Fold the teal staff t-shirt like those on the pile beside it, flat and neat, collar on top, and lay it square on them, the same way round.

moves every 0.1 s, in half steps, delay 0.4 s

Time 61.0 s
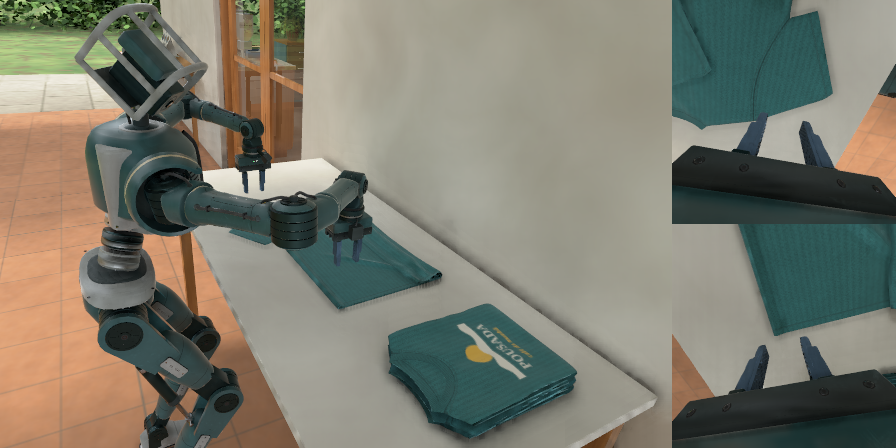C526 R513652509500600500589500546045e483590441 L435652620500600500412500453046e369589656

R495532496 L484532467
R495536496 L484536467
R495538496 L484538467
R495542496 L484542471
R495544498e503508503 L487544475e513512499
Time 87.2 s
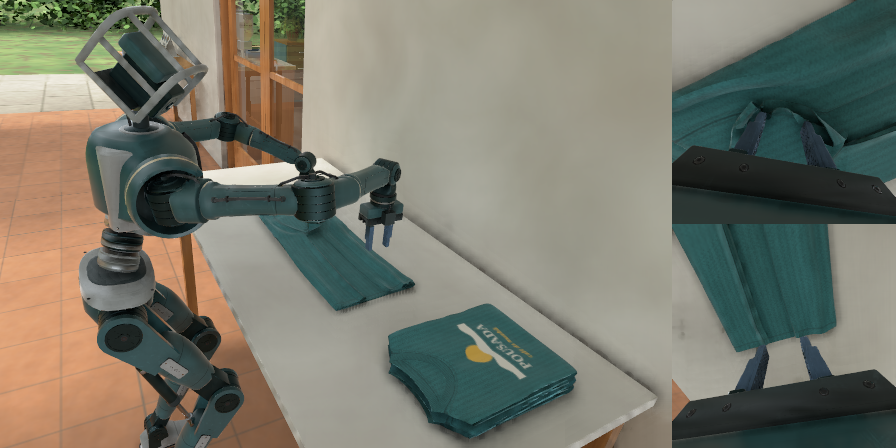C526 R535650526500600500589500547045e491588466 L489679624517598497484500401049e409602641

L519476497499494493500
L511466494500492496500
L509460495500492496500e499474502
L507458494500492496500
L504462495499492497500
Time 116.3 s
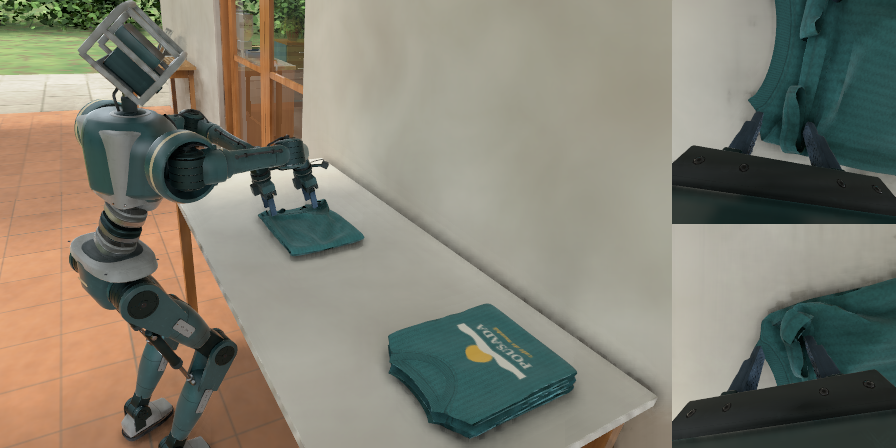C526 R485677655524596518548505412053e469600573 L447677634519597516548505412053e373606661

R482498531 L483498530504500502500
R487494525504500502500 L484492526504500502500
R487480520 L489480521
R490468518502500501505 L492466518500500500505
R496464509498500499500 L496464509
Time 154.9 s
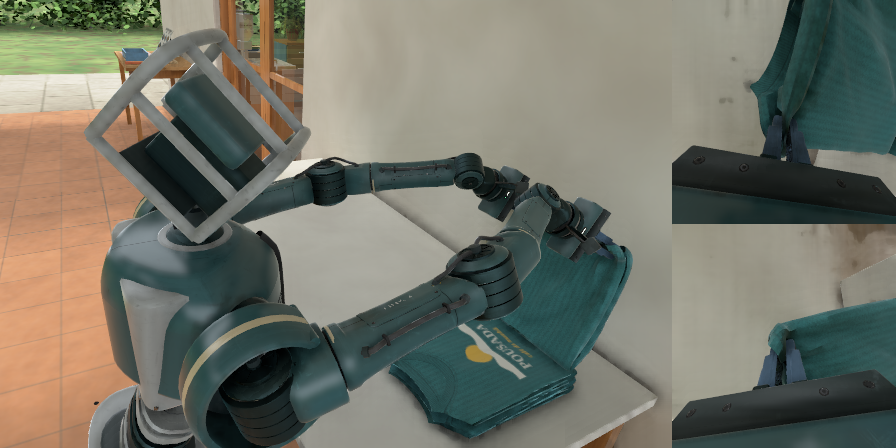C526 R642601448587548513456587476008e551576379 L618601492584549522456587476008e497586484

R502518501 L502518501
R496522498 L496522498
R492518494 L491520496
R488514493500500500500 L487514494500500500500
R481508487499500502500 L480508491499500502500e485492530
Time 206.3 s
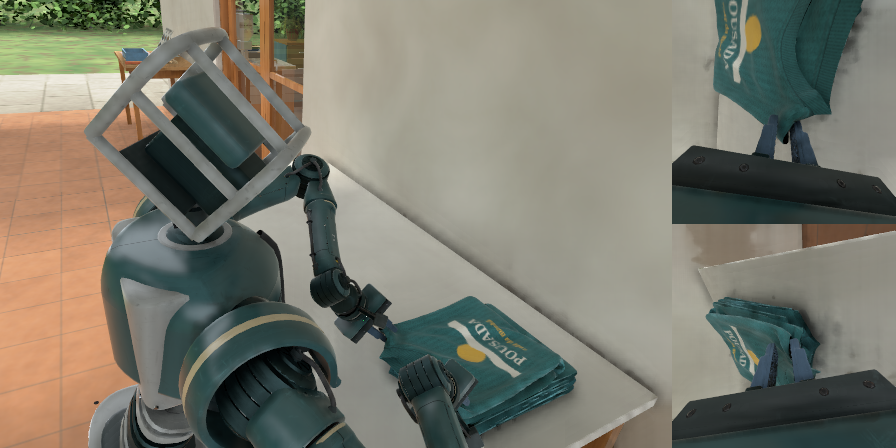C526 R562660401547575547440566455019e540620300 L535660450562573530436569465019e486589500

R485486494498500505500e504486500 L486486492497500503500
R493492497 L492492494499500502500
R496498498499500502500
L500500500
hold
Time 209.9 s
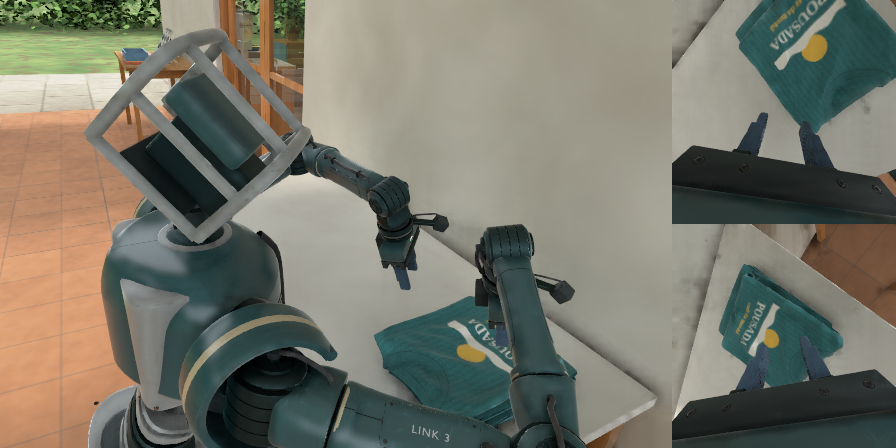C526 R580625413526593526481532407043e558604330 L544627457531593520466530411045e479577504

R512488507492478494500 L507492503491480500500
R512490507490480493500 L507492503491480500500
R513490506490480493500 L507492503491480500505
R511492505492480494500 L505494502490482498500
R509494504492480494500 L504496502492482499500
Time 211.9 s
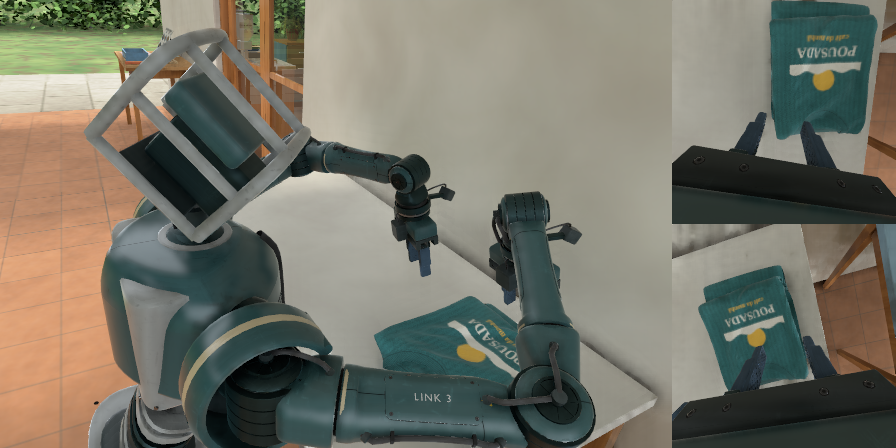C526 R589618417529595515546501411052e560594341 L549622460523597507527501404049e480578504

hold
hold
R502504501501502503500 L503504503501504498500
R505506502505504504500 L507506505502508495500
R507508503507506505500 L508508506502510495500e494498504
R505508502507508505503 L510506507504510495503
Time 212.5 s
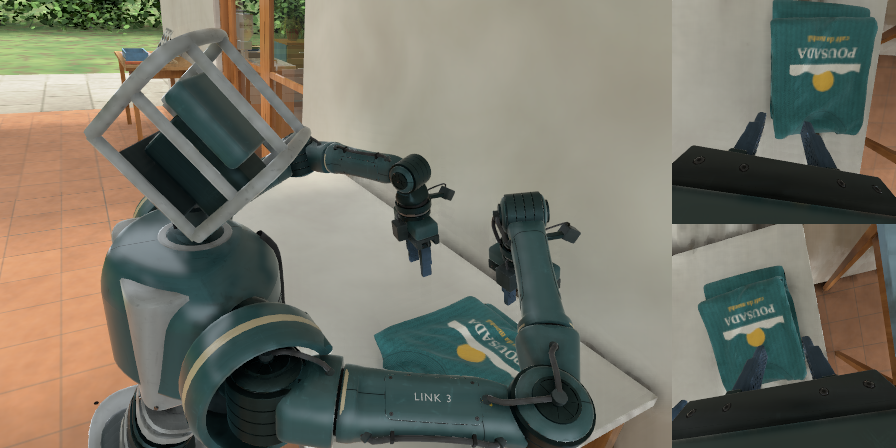C526 R589618417529594516548500412049e560594341 L549622460523597507528500404050e480578504

R505510502508508508500 L512506507505510493500
R507510503508508508495 L511508509503512493500
R509512504508508508500 L511510509503514493495
R508512506509510508500 L514510508505514493500
R507512503509510508500 L516510509506514492500
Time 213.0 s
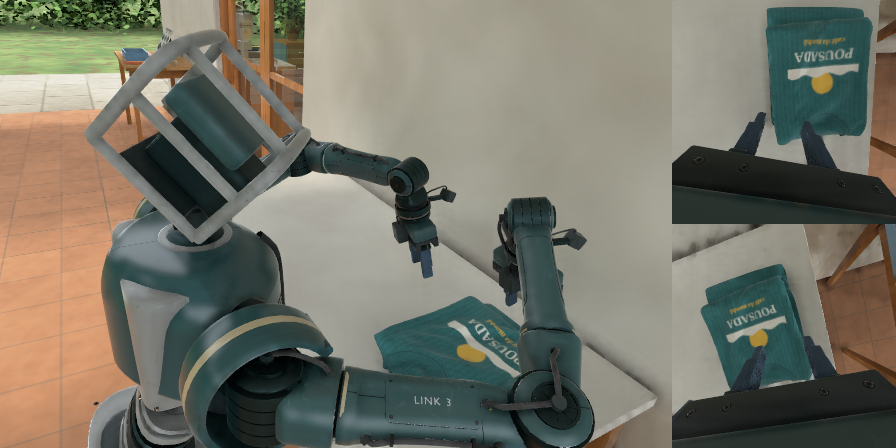C526 R590619418526595518543506410052e560596341 L551624461527596508521502402052e479578505

R507512503509510508500 L516510509504514491504
R508512506509510508500 L515510511504514491500
R510514507511510509500 L515510511506514492490
R511514505511510509503 L516512509507516490500
R511514505510510511497 L516512509505518489500
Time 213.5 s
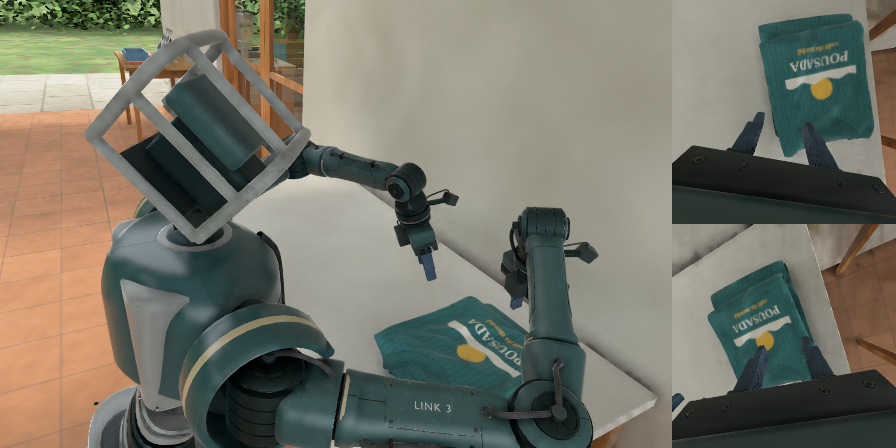C526 R592622419520595524534516408047e560599340 L555626463535593507509505400053e478580507

R510514507510512511500 L517512512504518491500
R509514508510512511494 L517512512506516492500
R511516505513512510500 L518512510507516490500
R510516507513512510500 L518510510506518487500
R510514507512512512500 L519512513505520489500
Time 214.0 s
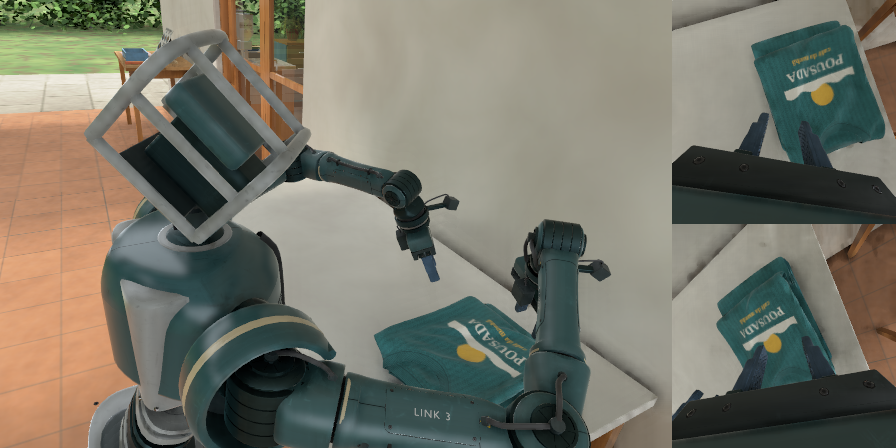C526 R595626420514594532523528407045e560602339 L559629466544590506494509401043e476583509

R510516507512512512500 L519514513507520490503
R513516506512512512500 L519512513507518490500
R513516506512512512497 L518512510507518490497
R512514507512514512500 L519512511505518489500e490510509
R512516507512514512500 L519514511506520487500e487508510
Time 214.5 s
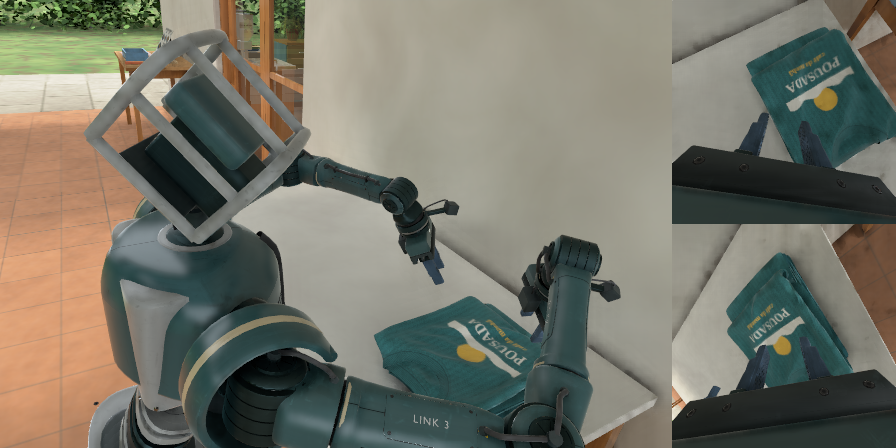C526 R597630422509591541509540409043e560606339 L563633469553585502479515403043e474587511

R513516506512512512500 L519514513507520488500e493512506
R513516506512512512500 L519514513507520490500
R512516507512514512500 L519512511507518490500
R512514507513514510497 L518512510506518487497
R513516506513514510507 L518512510506520487507
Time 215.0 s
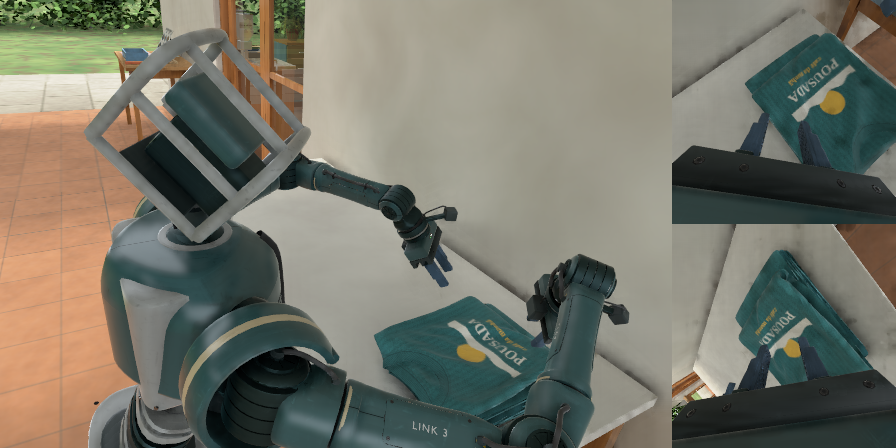C526 R601634424504587550494550414040e559610338 L568636472561579497464524410041e472590513

R513514506512512512500 L517512512507520490500
R512516507512512512500 L518512510507518490500
R512514507512512512500 L518514510505518489500
R513514506512512512500 L516512509505518489500
R513514506512512512503 L516512509507518490497
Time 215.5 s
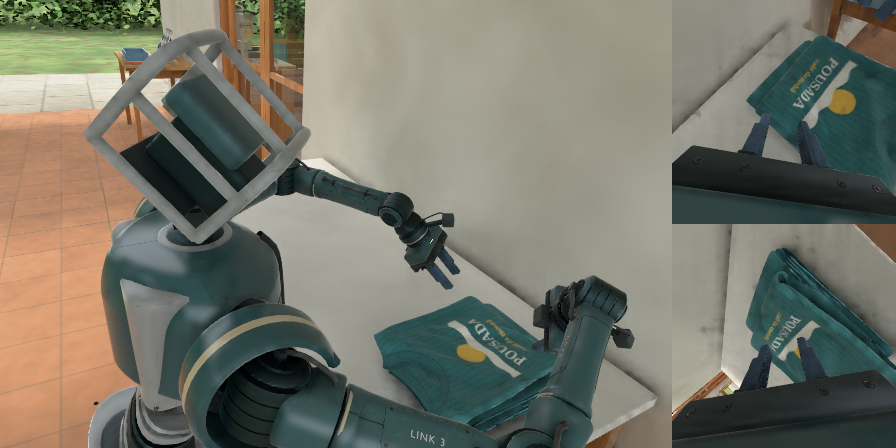C526 R604638425503580559478558422037e558614337 L573639475568573490452533419038e470595515

R511514505512512512500 L516512509507518490500
R513514506511512509494 L516512509505518489506
R513512506511512509500 L516512509505518489500
R510514507510512511493 L515510511506518492500
R511512505510512511500 L514512508506516492500
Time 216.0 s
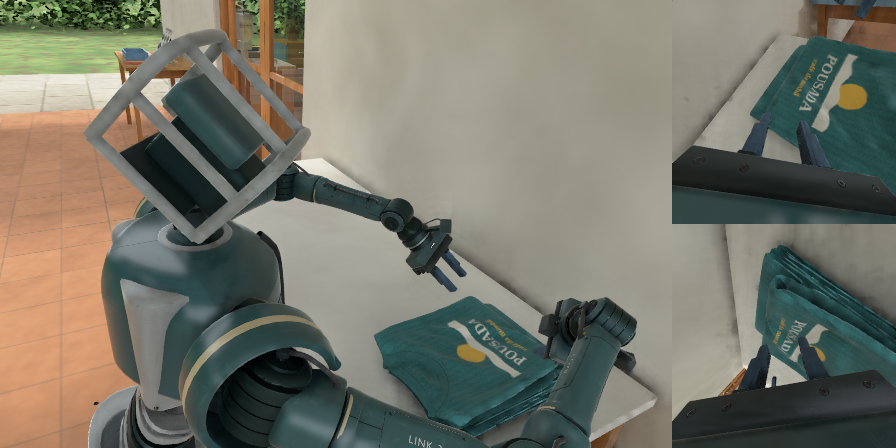C526 R607642427501574568463563432040e557618337 L578643477572567482442543430035e469599515

R511512505511510509500 L513510506504516491500
R511512505511510509500 L513512506504516491503
R511512505509510508500 L512508507504516491500
R511510505509510508500 L512510507506514492496
R511508505509510508500 L511510509506512492500
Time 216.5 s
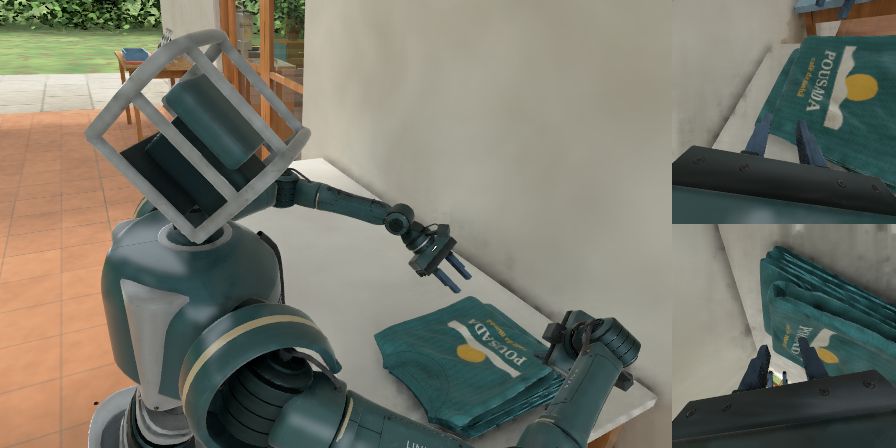C526 R611646428502567575450565443036e556622337 L582646480574562473436551442034e469603515

R509510504508508508500 L510508507503512493500
R507510503508508508503 L508508506503514493500
R507508503508508508500 L508508506503512493504
R510508502507508505494 L508508506503510493500
R507508503507506505500 L508506506502510495500
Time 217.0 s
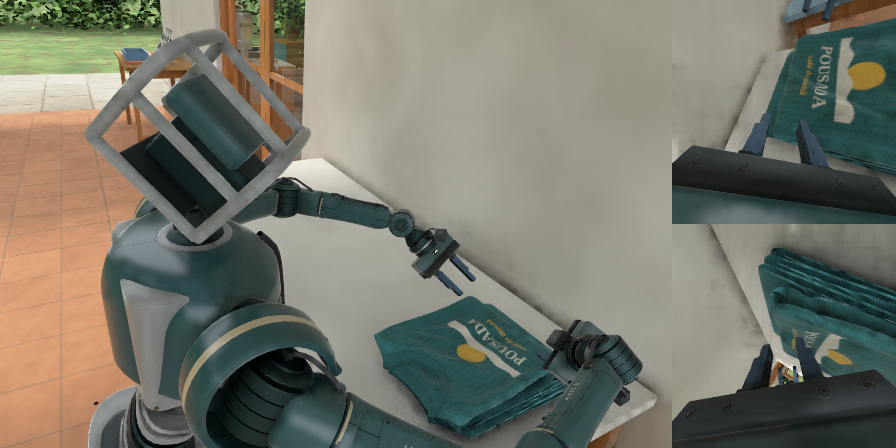C526 R614648429504560580440566454033e555625338 L585649482574558466434558453037e470609513

R505508502507506505500 L507506503504508495500
R504504502 L504504502
L502500501501502498500
L499500502498500499503
hold
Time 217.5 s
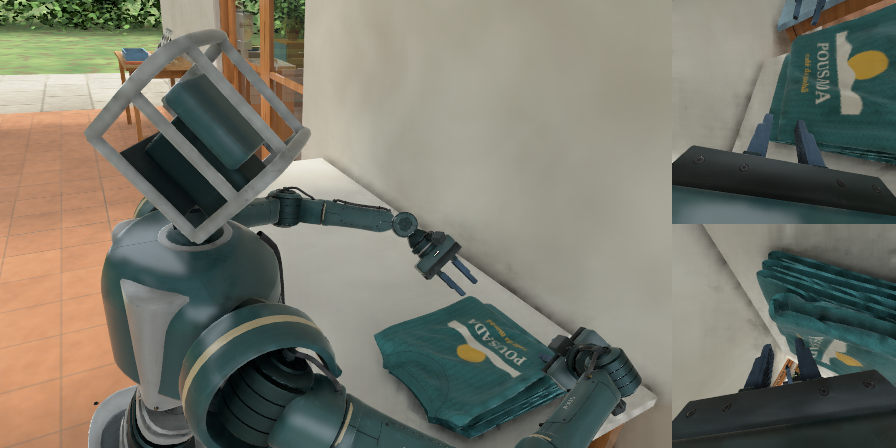C526 R615651430506555583434565462030e554628338 L587650483574555460433563462031e472615511

L500500500500500500500
L500500500502500501496
Le504490502
L500500500500500500500
hold
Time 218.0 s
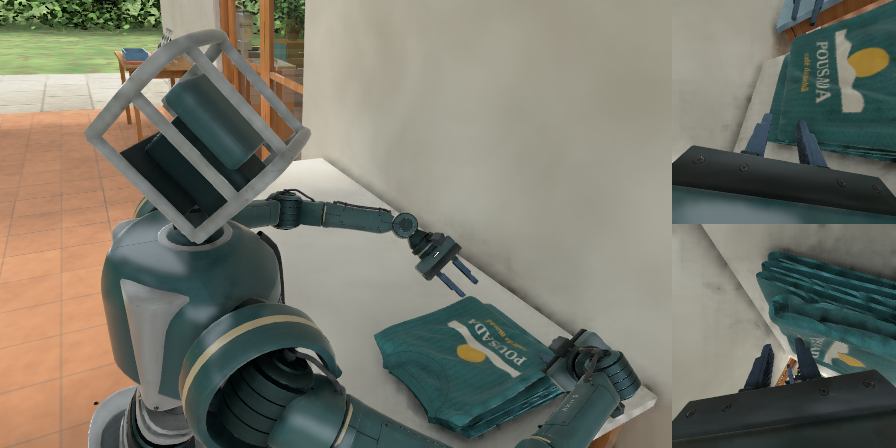C526 R616651430507554584433565464030e554628339 L587651483574554459433564463034e472616511

hold
R500498500498498499500 L500498500499498502500
R500496500495496496500 L501496498497494503500
R499494502494494493500 L502494496495492502504
R498496504494494493500 L501496498497490503500
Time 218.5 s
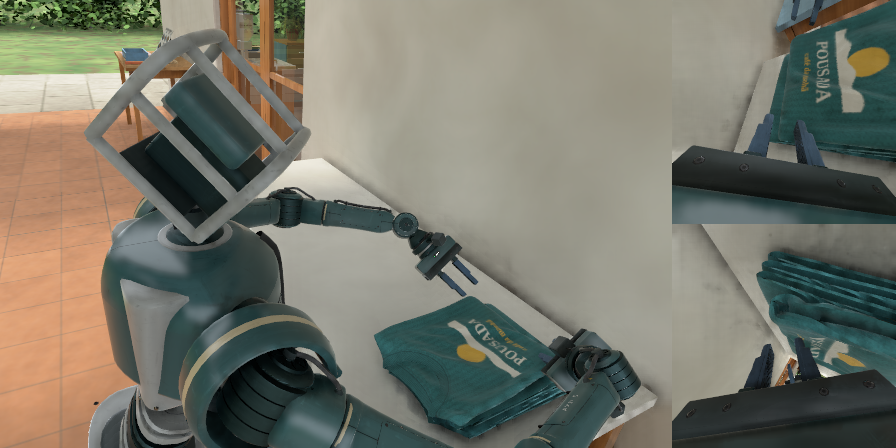C526 R616651430507554584433565464030e554628339 L587651483574554460433564463030e472615511

R499496502492494492500 L501496498497490503500
R499496502492494492505 L502496496495490502500
R499494502492494492500 L502496496494488504500
R498496504492494492500 L501496498494488504500
R499496502491492490500 L501494498494488504500
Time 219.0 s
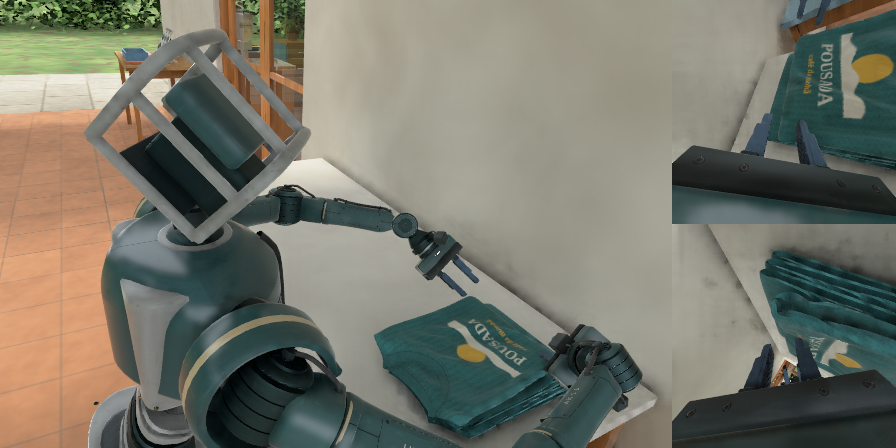C526 R616650431506557582438566458030e554627339 L587650483575555463434562457034e472614511

R499496502491492490500 L501496498494488504500
R499496502491492490500 L502494496494488504500
R500496504491492490500 L502496496494486504500
R500496504490492489503 L501498498494486504500e504474502
R499496502490492489500 L502496496494486504504
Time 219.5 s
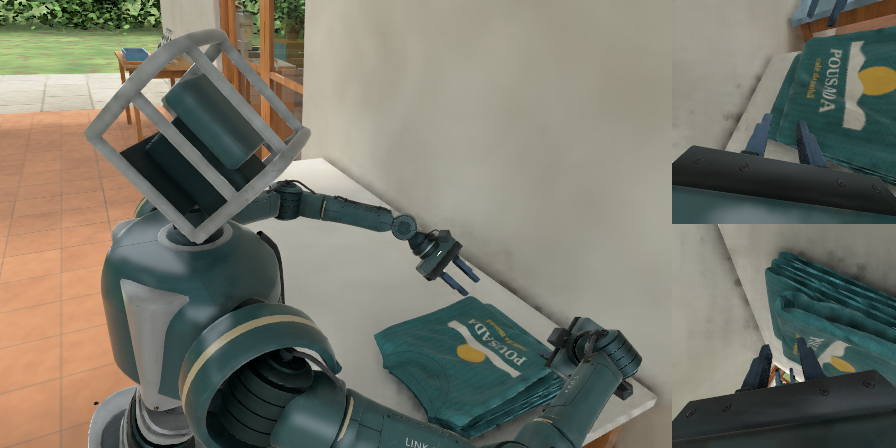C526 R615649431506563578446567449035e556624341 L588649482577555468437557447034e472610512

R499496502490490489500 L502496496493484506500
R498498504490490489500 L500498496493484506500
R498500504490490489500 L502498496493484506500
R498498504490490487500 L501500498493484506500
R498498504489490486500 L502496496492484503500
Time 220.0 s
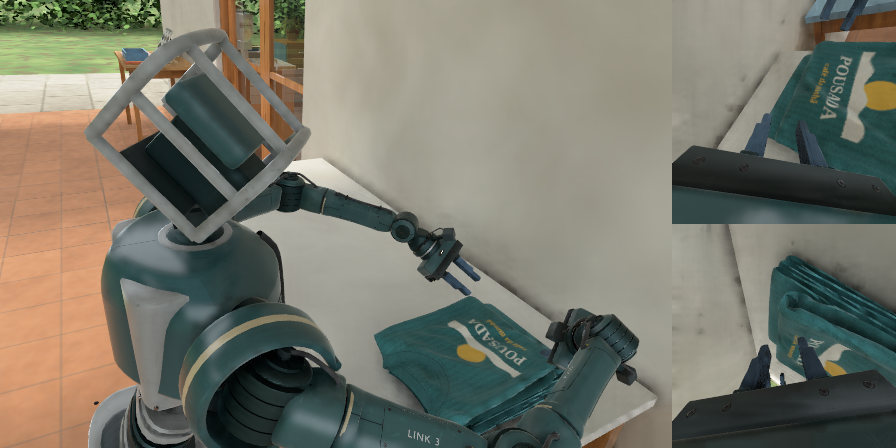C526 R615648432506569572457567440038e557621343 L588648481579556475443552436038e472605512

R499498502488492488500 L501498498492482503500
R498498504488490488500 L501498498491482505500
R499500502489490486500 L502500496491482505500
R499500502489490486500 L502500496493482506500
R499500502489490486504 L501500498493482506505
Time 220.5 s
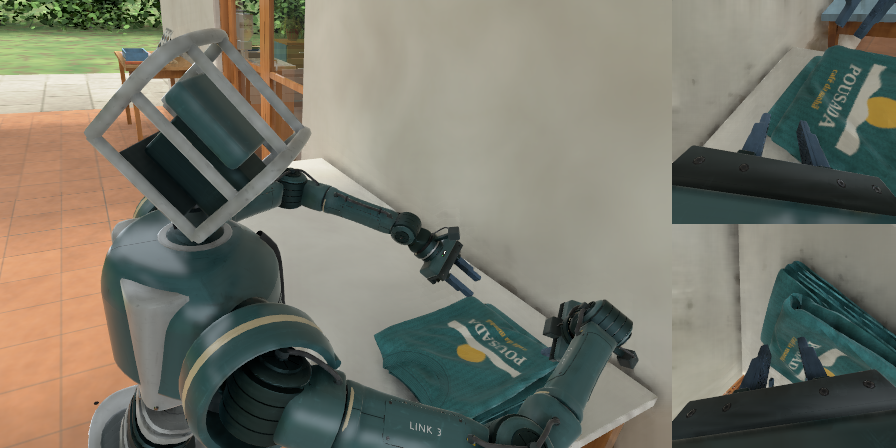C526 R615647433508575566470565430038e558618345 L588647480580558483451545425038e474602512

R500500504488490488500 L501500498491484505500
R500502504488490488500 L502502496491484505500
R498500504489490486500 L502500496491482505500
R499500502489490486500 L502500496491482505500
R499500502489490486500 L502502496491482505500
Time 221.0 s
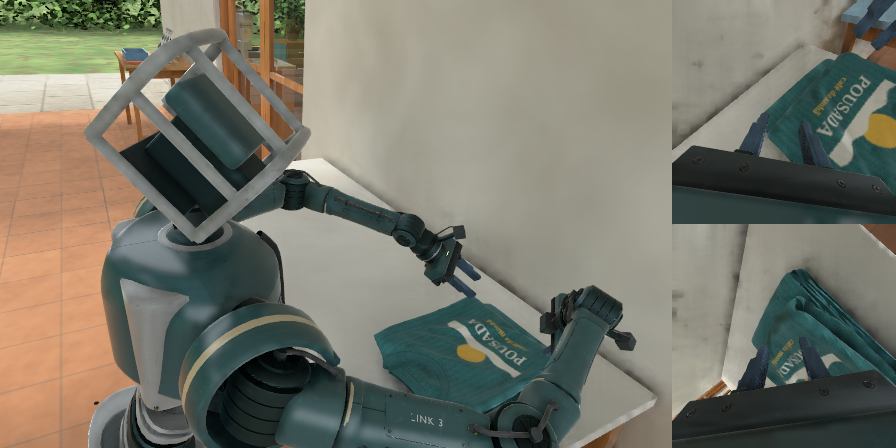C526 R615647433512581558485559421042e558615347 L589647480579561491462537415043e475602511

R498502504489488486500 L501502498493482506500
R498502504489488486500 L501502498493482506500e510494491
R499500502488490488504 L503500499491482505500
R499500502488490488500 L503502497491484505500
R498504504489490486500 L502504496491484505504
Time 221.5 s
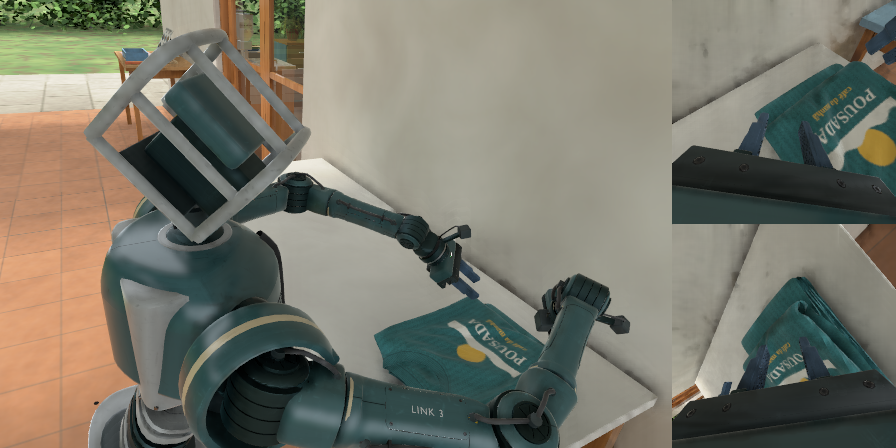C526 R615647434517585550499551414042e559613350 L589647479577564499475528407043e478604509

R498504504490490487500 L502506496491482505500
R499506502490490489500 L502506496493482506500
R499506502488490488500 L501506498493484506500
R501508503489490486500 L499508497493484506500
R500508504490490487500 L500510496492484503500
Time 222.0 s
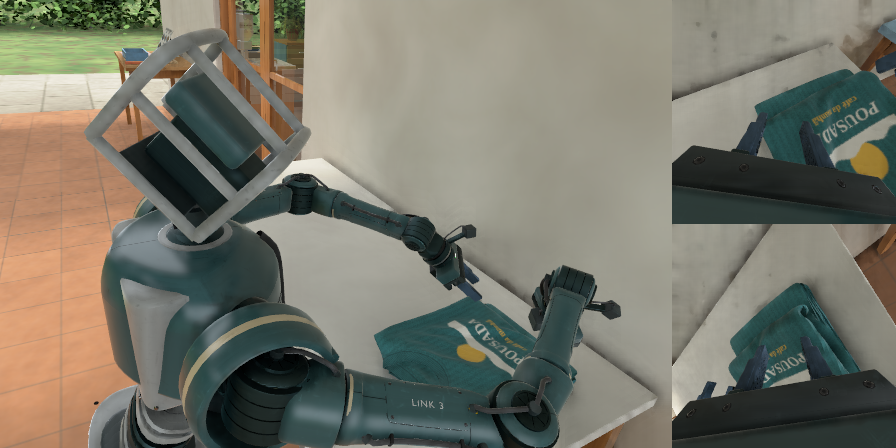C526 R614648435522588543514541410046e559611352 L589648478574568506489520403047e481603506

R498508504490492489500 L502510496492484503500
R498508504490492489500 L501510498493486506500
R499510502490492489504 L502508496493486506500
R501510503491492490500 L502510496494486504500
R499510502491492490500 L502510496494486504504
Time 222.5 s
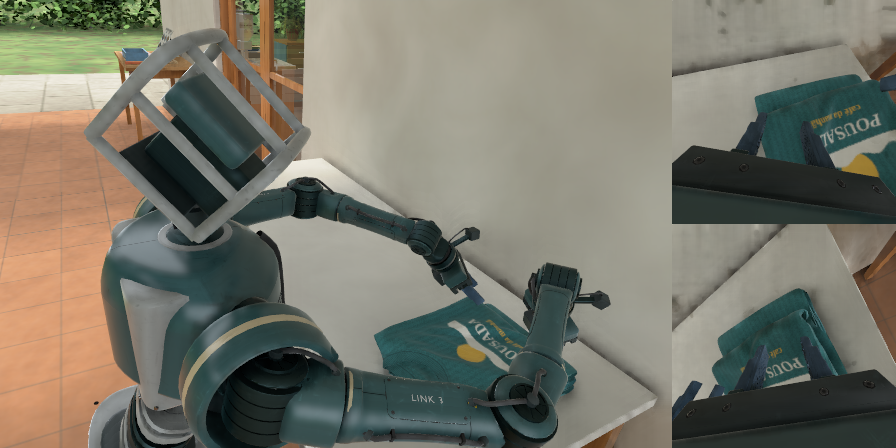C526 R614650436528589536526529408046e559610353 L590650477569571512504513401047e484604503

R499510502491492490500 L501512498494486504500
R499510502491492490500 L499512497494486504500
R499510502491492490500 L499512497494488504500
R499508502491492492500 L501510498494488504500
R499508502492494492503 L501510498494488504500
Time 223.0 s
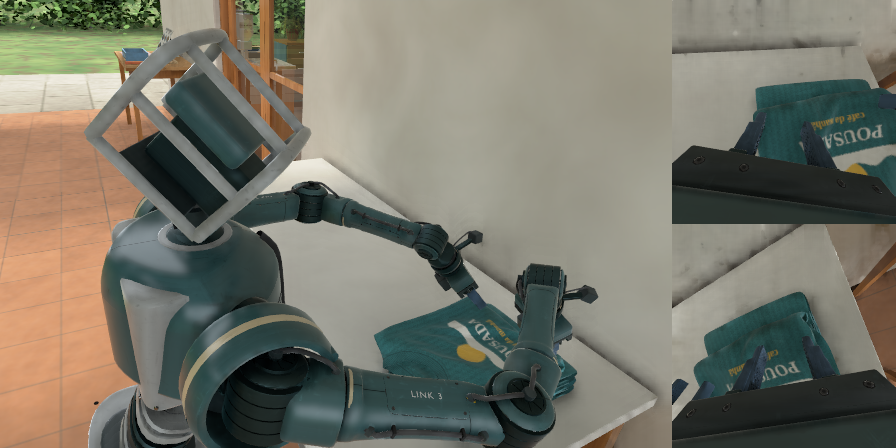C526 R614652437535589531536518408050e559610355 L590652477564575517517508402051e487605500

R501510503492494492500 L502508496495490502500
R499510502492494492496 L502508496495492502503
R499508502494494493500 L501508498497490503500
R499506502494494493500 L500508500497490503496
R501508503496496494500 L501508498497492503500e508496491
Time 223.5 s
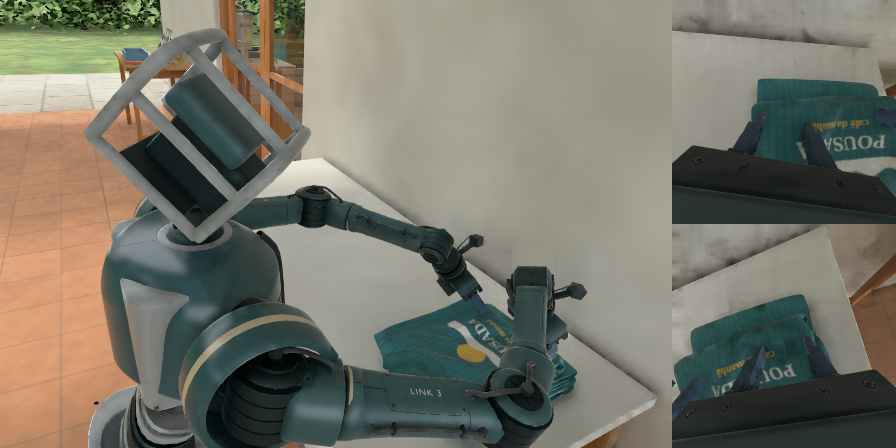C526 R614655437540588526543508410053e559610356 L590655476560578519528503404051e489607497

R499510502497498497500 L501510498
R500516500 L500512500
R500518500 L500518500
R500522500 L500520500
R500520500 L500518500
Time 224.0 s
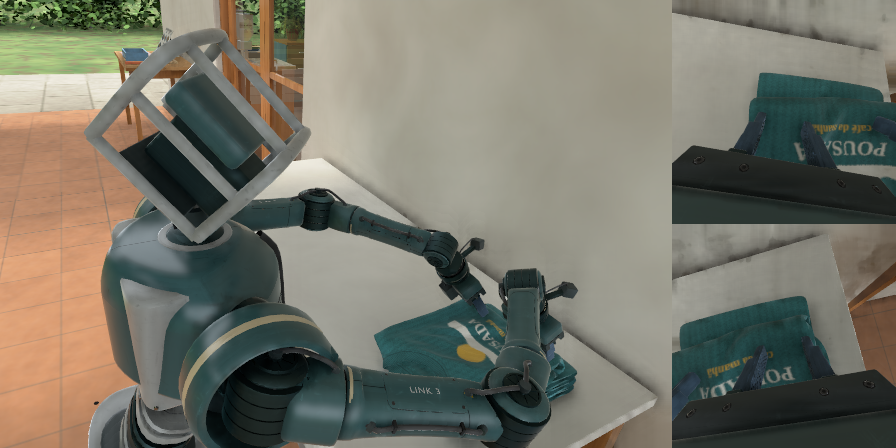C526 R614657438544587524547500412049e559611357 L590657476556580521535500406050e491607494

R500516500 L500514500
R500508500 L500510500
L500504500
hold
hold
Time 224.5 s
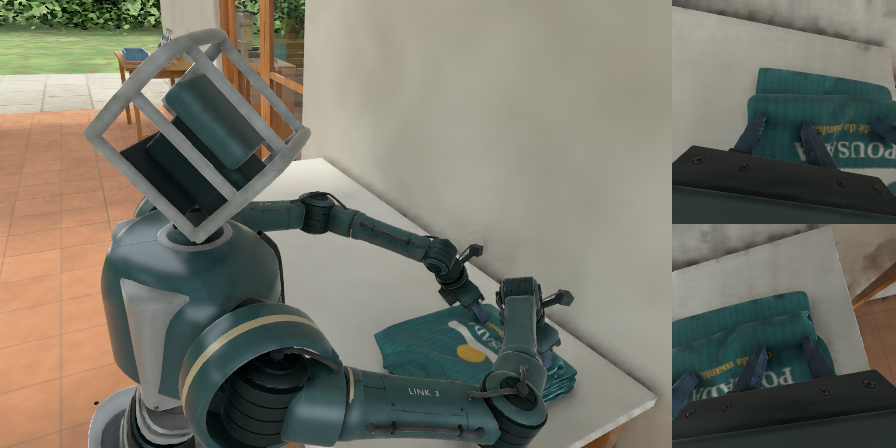C526 R614662438544587523547500412049e558613357 L590662476556580521535500406050e491609494

hold
R500502500 L500502500
R500504500 L500504500
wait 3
R500504500
hold
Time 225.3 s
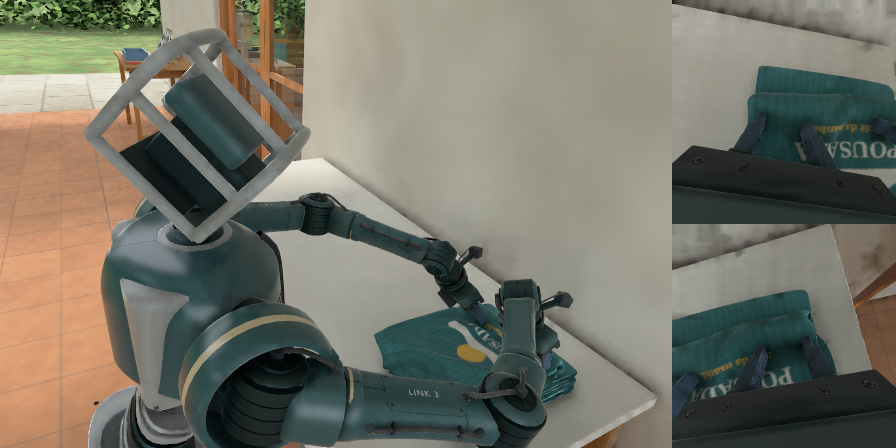C526 R614663438544587524547500412049e558613357 L590663475556580521535500406050e491610493

R500504500
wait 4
R500502500
R500504500
hold
hold
hold
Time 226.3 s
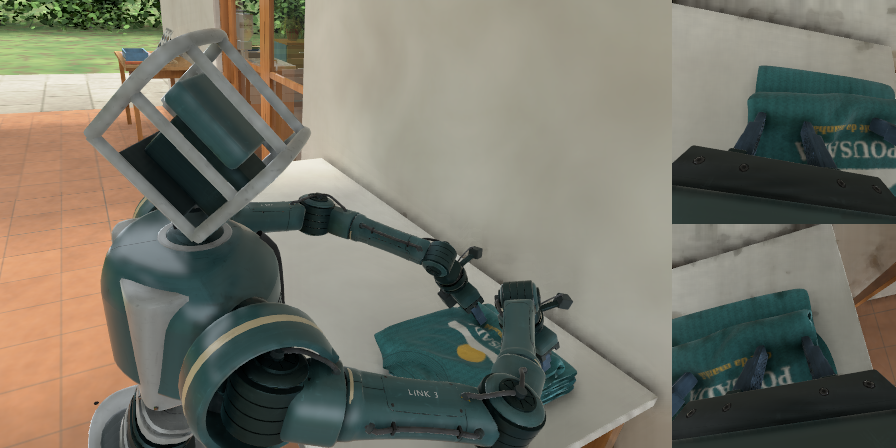C526 R613663438544587524547500412049e558614357 L590663475556580521535500406050e491610493

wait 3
R504502502 L504502502
L505502502
R505502502 L505502502
R507500503 L507500503
R507500505 L509500504
R507500505 L508502506
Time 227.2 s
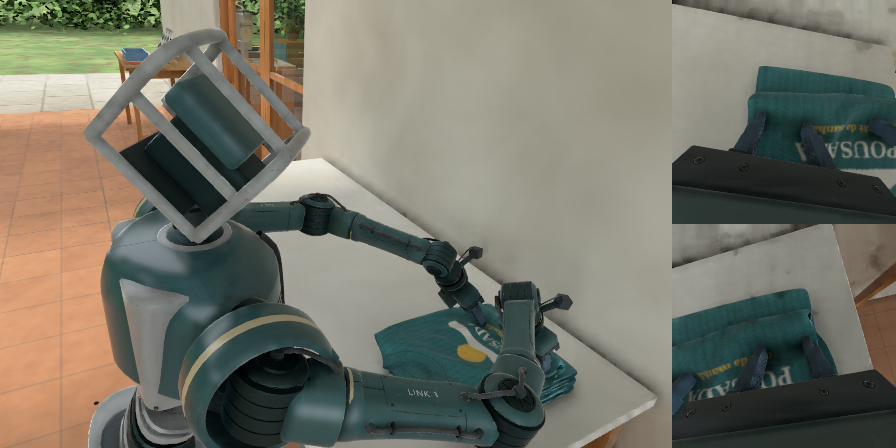C526 R614664438544587523547500412049e558614357 L591663476556580521535500406050e491610493

R508502506 L508502506
R509502504 L508502506
R507500503 L508504506
R507500503 L509504504
R507500505 L507502503
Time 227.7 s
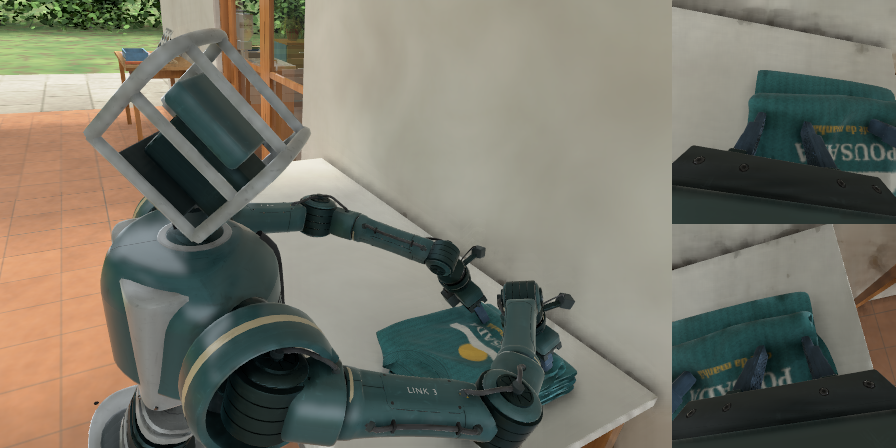C526 R615664439544587523547500412049e558614359 L593663477556580521535500406050e492610492

R505502504 L505502502
L504500502
hold
hold
hold
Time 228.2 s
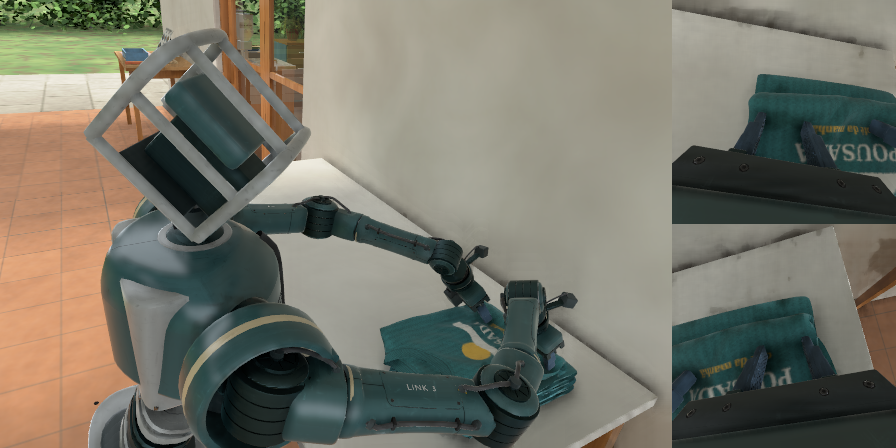C526 R617664440544587524547500412049e558613361 L594663478556580521535500406050e493610490

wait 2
R502500501 L502500501
R504500502 L504500502
R505500502 L505502502
R507502503 L507502503
R507502505 L507502503
R507500505 L509500504
R507500505 L509502504
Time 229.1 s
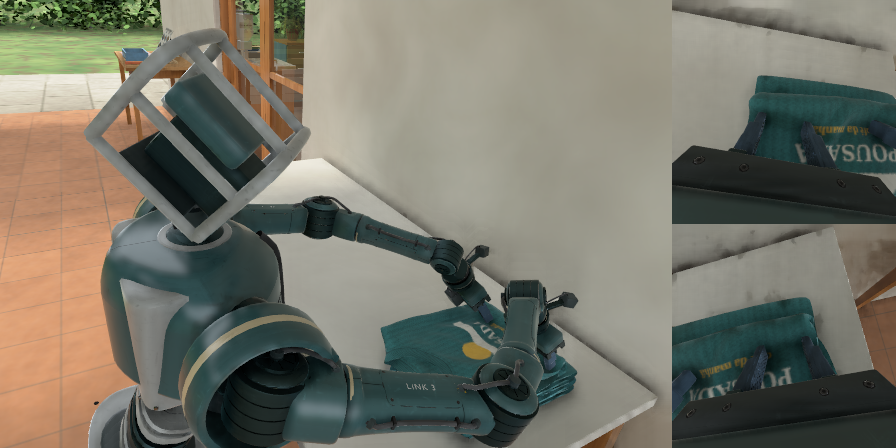C526 R617664440544587523547500412049e558613362 L595663478556580521535500406050e493610490

R507500505 L509502504
R509502504 L508502506
R509502504 L508502506
R507502503 L509502504
R507500505 L509502504
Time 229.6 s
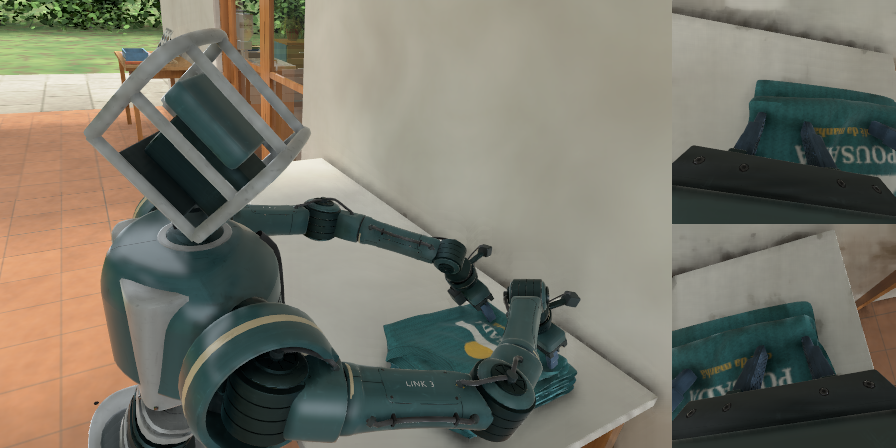C526 R619664441544587523547500412049e557613364 L597663479556580521535500406050e495610488

R507502505 L508502506
R507502505 L508502506
R507502503 L507502503
R507500503 L507502503
R505502504 L507502503
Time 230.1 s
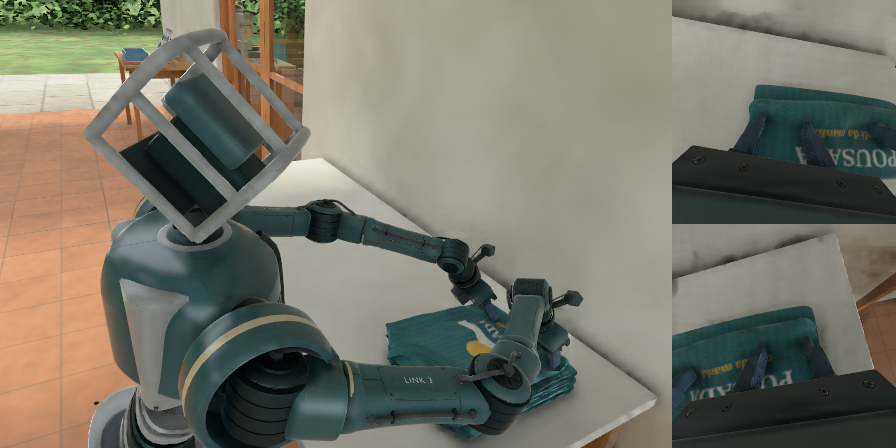C526 R621664442544586523547500412049e557613366 L599663480556580521535500406050e496610486

R503502503
R502502501 L504500502
hold
hold
R502502501
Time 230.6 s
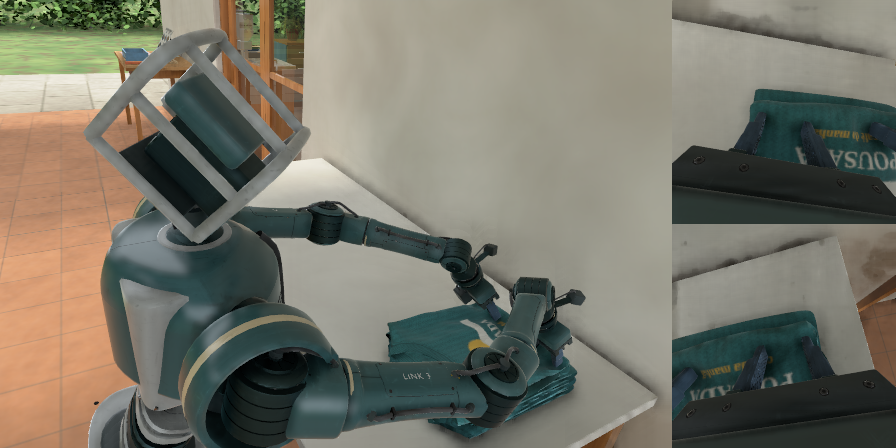C526 R623664443544586523547500412049e556612368 L601663481556580521535501406050e497611484

hold
hold
hold
hold
hold
R502502501
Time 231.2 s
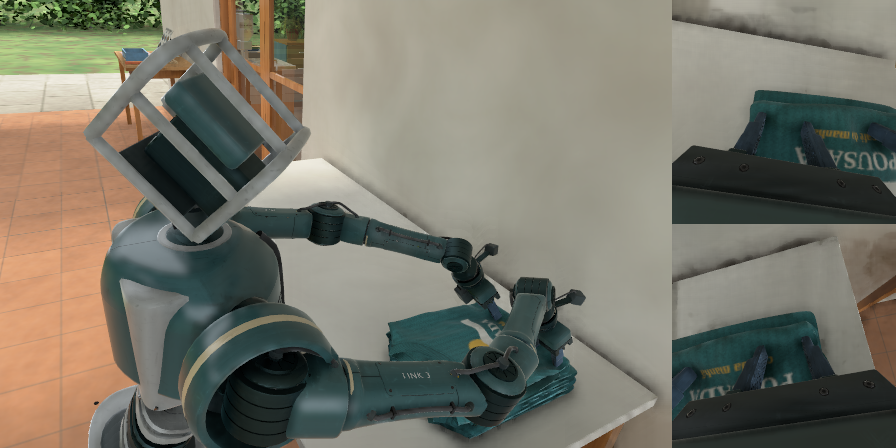C526 R623664443545586523547499412049e556612369 L601663481557580521535501406050e497611483

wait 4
R500488500 L500492500
R498476499 L500480500
R499466497 L498470499
R495464496500500500503 L496466498499500502505
R493460497 L493464497e494474513
R490458493499500502503 L487462494498500504500
R487454490498500504500 L479460493498500504500
R482452486498500504504 L474458489498500505509
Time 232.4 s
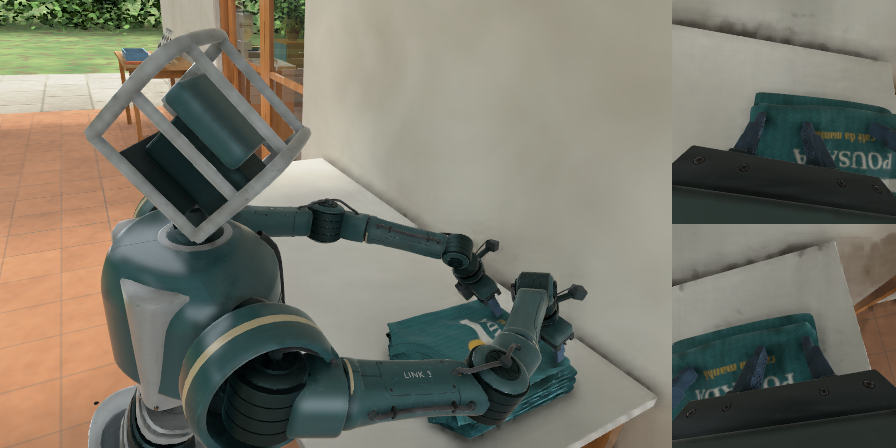C526 R623660443544586523547499412049e557611368 L601659481557580521535500406050e497609484

R477454483 L469456486498500505500
R474454480498500504503 L464456487498500505503
R472458479 L461460485497502507500
R474462480498498504504 L459464484498502510504
R475464478498500505500 L457466483498502510500
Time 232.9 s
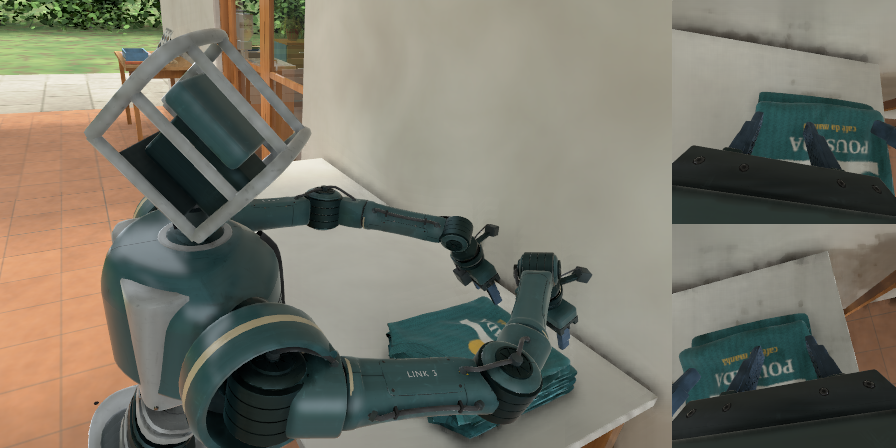C526 R620649440543587523547500412059e558606364 L597649480554582520535500406059e495603489

R473464477496500505503 L456468481496502509504
R472464479496500505500 L455468483495502511500e486476516
R472464479498500505504 L454468480497502512503e487474514
R472466479498500505500 L452470479497502512500e485478515
R472466479498500504504 L451470478495502511504
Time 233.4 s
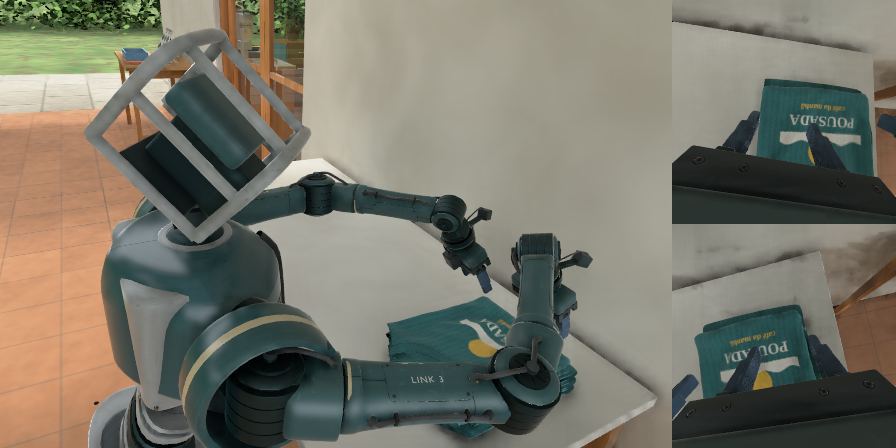C526 R613638435540589522547500412066e560601356 L587639475548586518534501406066e491597495

R470472478498500505500 L450474480497502512500
R471470476496500505503 L451472478498504510503
R471474476496500505500 L449476478498504510500
R472476479498500505503 L450478480496502509503
R474480480 L451482478496502509500
